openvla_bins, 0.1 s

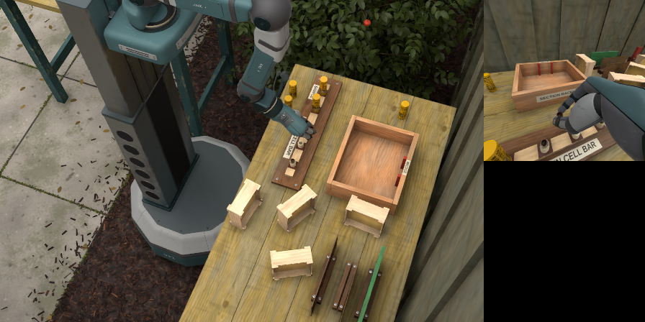R 206 -98 1834, 58 14 80, 45 76 -46, 3, tips 15 33 124, 16 57 125, 6 44 73. Camera 1662, -8 -48 -87

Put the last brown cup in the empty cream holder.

121 135 131 128 131 132 1 128 128 128 128 128 128 128 128 128
